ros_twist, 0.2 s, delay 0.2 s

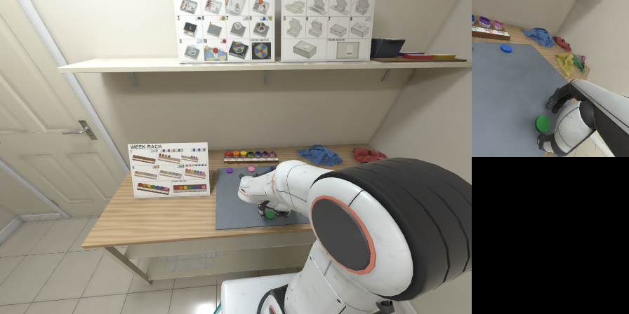R 436 -60 48, 0 -1 -100, 29 -96 1, 64, tips 21 24 177, 33 109 178, 9 109 178, -14 57 94, -30 56 84. Base. Camera 26 149 736, 77 -7 -63, -9 -100 0

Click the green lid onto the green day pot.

twist: {linear: {x: 0.009, y: 0.005, z: -0.047}, angular: {x: 0.00, y: 0.00, z: 0.00}}
gripper: {position: 0.052}
thumb: {thumb_x: 0.000, thumb_y: 0.038, thumb_z: 0.000}
index: {index_x: 0.000, index_y: -0.039, index_z: 0.000}
middle: {middle_x: 0.000, middle_y: -0.045, middle_z: 0.000}
ring: {ring_x: 0.000, ring_y: 0.000, ring_z: 0.000}
little: {little_x: 0.000, little_y: 0.000, little_z: 0.000}
cmd_vel: {linear: {x: 0.000, y: 0.000}, angular: {z: 0.00}}
